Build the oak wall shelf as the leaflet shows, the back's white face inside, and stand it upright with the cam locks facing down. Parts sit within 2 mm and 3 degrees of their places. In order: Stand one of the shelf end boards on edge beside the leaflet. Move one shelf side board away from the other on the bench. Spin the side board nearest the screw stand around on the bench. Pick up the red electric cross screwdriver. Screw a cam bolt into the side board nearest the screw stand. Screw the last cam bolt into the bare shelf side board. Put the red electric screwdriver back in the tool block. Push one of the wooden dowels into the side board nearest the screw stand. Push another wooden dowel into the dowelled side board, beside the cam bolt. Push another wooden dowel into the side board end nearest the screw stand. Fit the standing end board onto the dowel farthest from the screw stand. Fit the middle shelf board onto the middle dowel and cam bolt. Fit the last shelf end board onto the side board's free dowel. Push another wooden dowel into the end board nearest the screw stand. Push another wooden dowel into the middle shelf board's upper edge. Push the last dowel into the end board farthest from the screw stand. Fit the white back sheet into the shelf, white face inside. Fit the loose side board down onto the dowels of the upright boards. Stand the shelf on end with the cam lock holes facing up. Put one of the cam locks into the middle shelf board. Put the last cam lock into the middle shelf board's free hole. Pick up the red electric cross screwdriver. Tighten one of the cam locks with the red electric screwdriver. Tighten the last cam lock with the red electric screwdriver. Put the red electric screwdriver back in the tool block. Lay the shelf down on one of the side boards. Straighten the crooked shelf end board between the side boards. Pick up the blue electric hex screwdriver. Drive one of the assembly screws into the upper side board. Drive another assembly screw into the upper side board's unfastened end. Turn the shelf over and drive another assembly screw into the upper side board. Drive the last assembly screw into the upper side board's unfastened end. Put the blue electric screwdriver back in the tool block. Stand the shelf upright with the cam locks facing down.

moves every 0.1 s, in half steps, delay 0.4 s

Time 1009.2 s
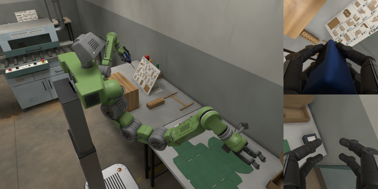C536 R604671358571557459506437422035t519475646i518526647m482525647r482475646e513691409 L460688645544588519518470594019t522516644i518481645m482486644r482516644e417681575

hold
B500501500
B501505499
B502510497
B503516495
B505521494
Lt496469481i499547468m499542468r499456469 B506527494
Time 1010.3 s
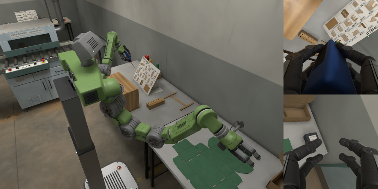C536 R600671362570557458505438422035t519475646i518526647m482525647r482475646e510691414 L461688651544588519519470594019t523516644i518481645m482486644r482516644e416681581

B511549487
Li499547468m499542468r499456469 B511552486
Li499547468m499542468r499456469 B512557485
Li499547468m499542468r499456469 B513560484
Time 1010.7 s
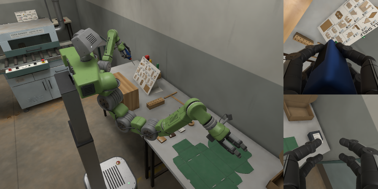C536 R593671372569557456503438422035t519475646i518526647m482525647r482475646e504691426 L460688664544588518521471593019t523516644i518481645m482486644r482516644e414681596

Li499547468m499542468r499456469 B514563484
Li499547468m499542468r499456469 B514564483
Li499547468m499542468r499456469 B514567483
Li499547468m499542468r499456469 B515568482
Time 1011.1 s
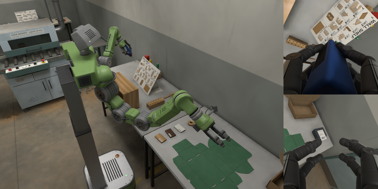C536 R580671388567558453499438422035t519475646i518526647m482525647r482475646e495691444 L461688686545588516526470592019t523516644i518481645m482486644r482516644e412681617

Li499547468m499542468r499456469 B516569482
Li499547468m499542468r499456469 B516570481
Li499547468m499542468r499456469 B515570482
Li499547468m499542468r499456469 B515571481
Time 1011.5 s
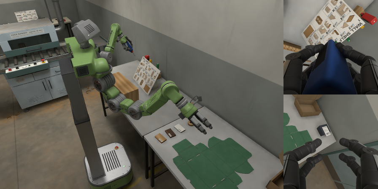C536 R566671407565557450495438422035t519475646i518526647m482525647r482475646e484691467 L463688711546588513530471591019t523516644i518481645m482486644r482516644e410681644

Li499547468m499542468r499456469 B515570482
Li499547468m499542468r499456469 B515569482
Li499547468m499542468r499456469 B515567482
Li499547468m499542468r499456469 B515565483
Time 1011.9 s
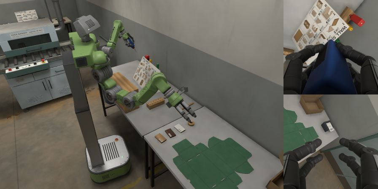C536 R553671429562557446491437423035t519475646i518526647m482525647r482475646e474691492 L467688738547588511535471589019t523516644i518481645m482486644r482516644e411681673

Li499547468m499542468r499456469 B514564483
Li499547468m499542468r499456469 B513561484
Li499547468m499542468r499456469 B513558485
Li498547468m499542468r498456469 B512555486
